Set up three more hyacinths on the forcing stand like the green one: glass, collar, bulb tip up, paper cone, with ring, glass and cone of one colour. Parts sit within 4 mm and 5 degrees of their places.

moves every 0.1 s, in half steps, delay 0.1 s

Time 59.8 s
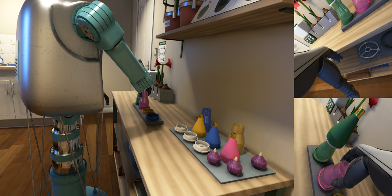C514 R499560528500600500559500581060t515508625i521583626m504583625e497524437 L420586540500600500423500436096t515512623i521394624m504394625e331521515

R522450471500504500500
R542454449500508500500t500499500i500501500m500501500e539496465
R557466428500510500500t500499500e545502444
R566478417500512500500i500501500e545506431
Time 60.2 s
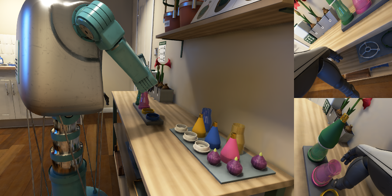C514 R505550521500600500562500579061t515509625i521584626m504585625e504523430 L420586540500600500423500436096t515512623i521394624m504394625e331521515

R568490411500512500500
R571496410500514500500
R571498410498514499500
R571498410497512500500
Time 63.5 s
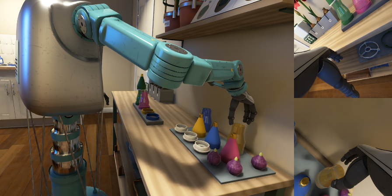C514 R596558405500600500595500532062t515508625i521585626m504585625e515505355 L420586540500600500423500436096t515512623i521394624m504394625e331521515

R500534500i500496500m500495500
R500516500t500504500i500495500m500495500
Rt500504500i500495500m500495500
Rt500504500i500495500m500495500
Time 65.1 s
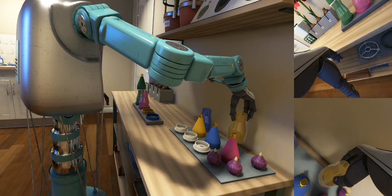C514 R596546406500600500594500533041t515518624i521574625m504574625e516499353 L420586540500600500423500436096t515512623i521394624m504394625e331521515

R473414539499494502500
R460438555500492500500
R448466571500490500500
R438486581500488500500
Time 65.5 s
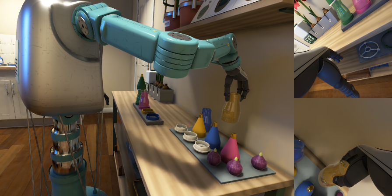C514 R588532417500600500593500538041t515518624i521573625m504574625e518497354 L420586540500600500423500436096t515512623i521394624m504394625e331521515

R432496586500488500500
R427498586500488500500
R426498584502488501500
R425496582502486501500
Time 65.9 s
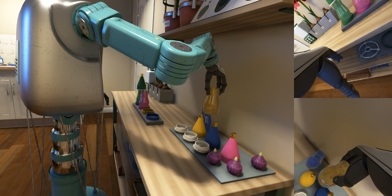C514 R573532435500600500589500546041t515518624i521573625m504574625e520503361 L420586540500600500423500436096t515512623i521394624m504394625e331521515

R424496580500486500500
R424498580500488500500
R424498580500488500500e511524558
R424498580499488502500
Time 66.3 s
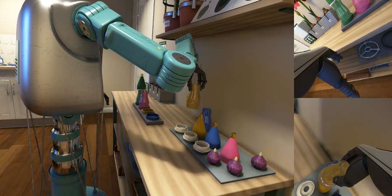C514 R557532452501600500584499554041t515518624i521573625m504574625e521509372 L420586540500600500423500436096t515512623i521394624m504394625e331521515

R425496579500486503500
R425496579502486501500
R422498579502488501500
R422500579500488500500
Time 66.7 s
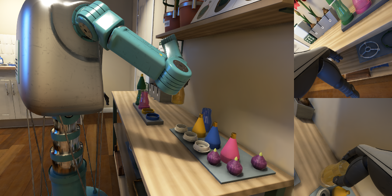C514 R541531469500600500579500561041t515518624i521573625m504574625e522514388 L420586540500600500423500436096t515512623i521394624m504394625e331521515

R422502579500486500500
R424506580500486500500
R425512579502488501500
R424518578502488501500
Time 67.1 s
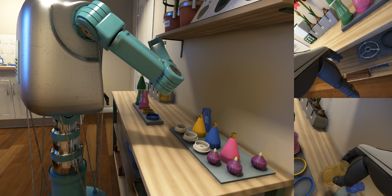C514 R525533486500600500573500569041t515518624i521573625m504574625e519518405 L420586540500600500423500436096t515512623i521394624m504394625e331521515

R426526574500488500500e475512569
R431536571500488500500e471512561
R442552559500490500500e469518541
R456560545e470522523
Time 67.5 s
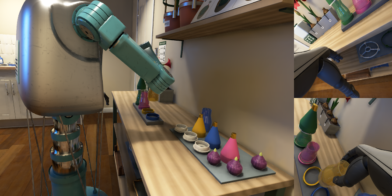C514 R510541501500600499567500574041t515518624i521573625m504574625e513521418 L420586540500600500423500436096t515512623i521394624m504394625e331521515

R475556523502496501500
R490542510
R497524500
hold
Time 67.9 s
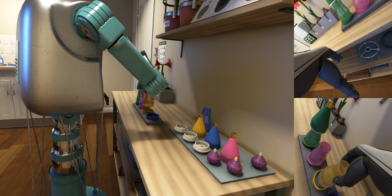C514 R507550504500600500566500575041t515518624i521573625m504574625e510524418 L420586540500600500423500436096t515512623i521394624m504394625e331521515

hold
hold
hold
R502516501
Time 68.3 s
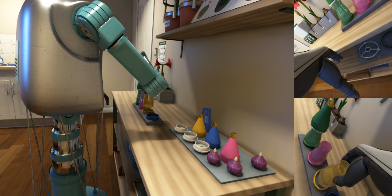C514 R507550504500600500566500575041t515518624i521573625m504574625e510524418 L420586540500600500423500436096t515512623i521394624m504394625e331521515

R500534503
R500538500
R498532499
R500528500
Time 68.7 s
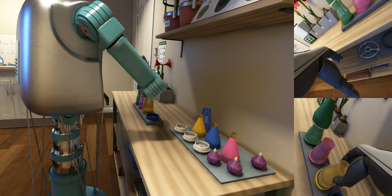C514 R507557504500600500566500575041t515518624i521573625m504574625e508526416 L420586540500600500423500436096t515512623i521394624m504394625e331521515

R500524500
R500512500
hold
hold
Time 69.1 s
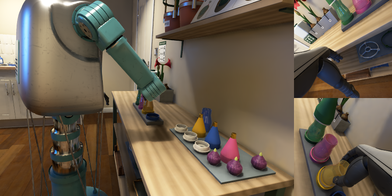C514 R507560504500600500566500575041t515518624i521573625m504574625e507527415 L420586540500600500423500436096t515512623i521394624m504394625e331521515

R500502500t501516497i500490498m501494498
Rt500505499i500497499m500498499
R500502500498500499500t500499500i500501500m500501500
R500500500t500499500m500501500
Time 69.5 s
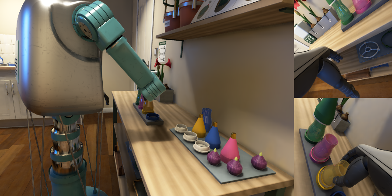C514 R507561504500600500566500575043t515516624i521574625m504575625e507527415 L420586540500600500423500436096t515512623i521394624m504394625e331521515

Rt500499500i500502500m500502500
Rt500498500i500502500m500503500
Rt500495500i500506500m500506500
R500498500t500493500i500508500m500508500
R501482498t500495500
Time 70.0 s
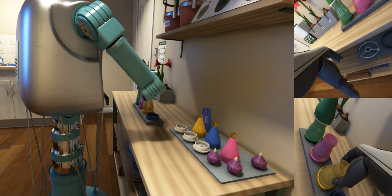C514 R507561504500600499566500575052t515512625i521579625m504580625e507527416 L420586540500600500423500436096t515512623i521394624m504394625e331521515

R502462497
R516456485502502501500
R537460468i500502500m500501500e529482475
R560472450500504500500m500501500e536480452
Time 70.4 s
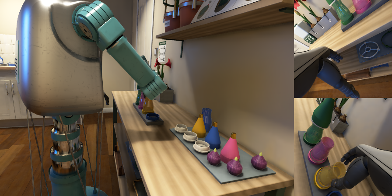C514 R509553502500600500566500575060t515509625i521584625m504584625e511525413 L420586540500600500423500436096t515512623i521394624m504394625e331521515

R578484441498506499500i500501500e536480437
R587492438500506500500
R592494439500506500500
R592496442500506500500
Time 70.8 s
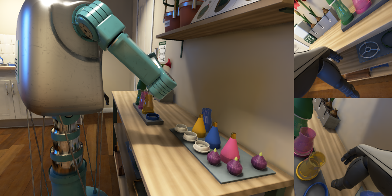C514 R526550490500600500569500572062t515508624i521585625m504585625e517521400 L420586540500600500423500436096t515512623i521394624m504394625e331521515

R592498442500506500500
R594498443498506499500
R594496443498508499500
R594496446500508500500
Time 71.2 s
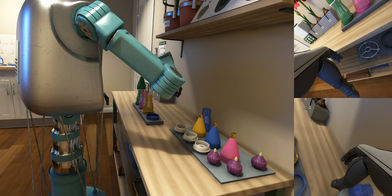C514 R545549478500600500572500569062t515508624i521585625m504585625e521516388 L420586540500600500423500436096t515512623i521394624m504394625e331521515

R592498445500506500500
R592500445501506498500e512472464
R594502446501506498500
R591508446500506500500
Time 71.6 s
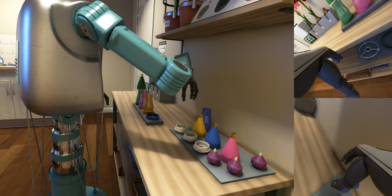C514 R565549466500600500575500566062t515508624i521585625m504585625e523510381 L420586540500600500423500436096t515512623i521394624m504394625e331521515

R586514450500506500500
R565518461
R540522477
R518516489498502499500
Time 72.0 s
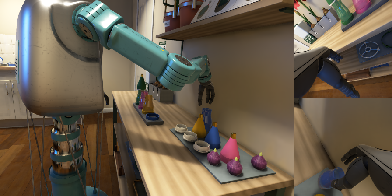C514 R581552457500600500577500563062t515508624i521585625m504585625e524509379 L420586540500600500423500436096t515512623i521394624m504394625e331521515

hold
hold
hold
R499524502
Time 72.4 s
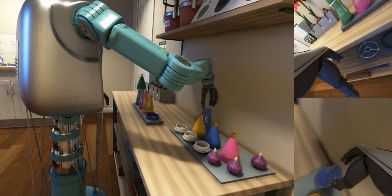C514 R582554456500600500578500563062t515508624i521585625m504585625e524509380 L420586540500600500423500436096t515512623i521394624m504394625e331521515

R499544502t500503500i500497500m500497500
R500552500t500505500i500495500m500495500
R501544498i500495500m500495500
R500526500t500504500i500495500m500495500
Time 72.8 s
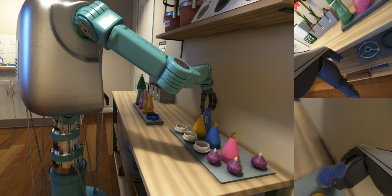C514 R582562456500600499578500563055t515512624i521582625m504582625e522512381 L420586540500600500423500436096t515512623i521394624m504394625e331521515

Rt500504500i500495500m500495500
Rt500504500i500495500m500495500
Rt500504500i500495500m500495500
R500500500t500499500i500495500m500495500
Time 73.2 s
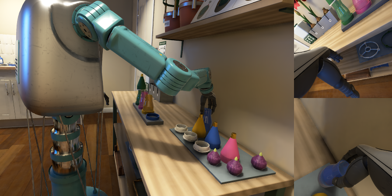C514 R582564456500600500578500563046t515515625i521576625m504576625e522513381 L420586540500600500423500436096t515512623i521394624m504394625e331521515

Rt501500500i500499500m500499500
Rt501508499i500496499m500498499
Rt501517497i499493498m500497498
Rt501522496i499489498m500494498
R500490500t501520496
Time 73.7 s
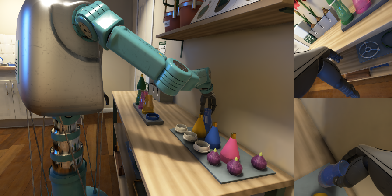C514 R582564456500600500578500563042t515517624i521574625m504574625e522513381 L420586540500600500423500436096t515512623i521394624m504394625e331521515

R499474502t501520496i500487497m501492498
R490454507
R471438518502498501500
R450438530502496501500
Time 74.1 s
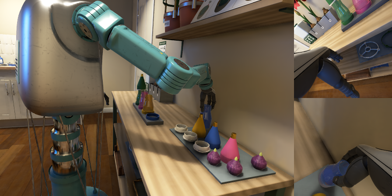C514 R580558457500600500578500563041t515518624i521573625m504574625e522511380 L420586540500600500423500436096t515512623i521394624m504394625e331521515

R428450538500494500500
R413466542500492500500
R404478540500492500500e498506503
R401486535500492500500
